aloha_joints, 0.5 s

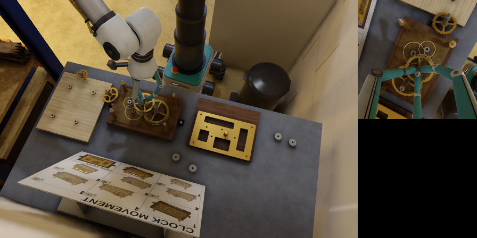R joints 95 11 -126 82 -91 55 75, 551 13 64, 18 -4 -98, -98 4 -18, 10, tips 0 -10 199, 11 7 199, -10 6 199. Torso joints 526. Base. Camera 889 259 872, -36 -13 -93, -34 94 0
[1.666, 0.198, -2.205, 1.428, -1.584, 0.953, 1.304, 0.06, 0.000, -0.010, 0.199, 0.011, 0.007, 0.199, -0.010, 0.006, 0.199, 0.526, 0.000, 0.000, 0.000]

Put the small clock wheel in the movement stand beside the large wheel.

[1.666, 0.197, -2.205, 1.428, -1.584, 0.954, 1.304, 0.13, 0.000, -0.017, 0.199, 0.016, 0.010, 0.199, -0.015, 0.009, 0.199, 0.526, 0.000, 0.000, 0.000]
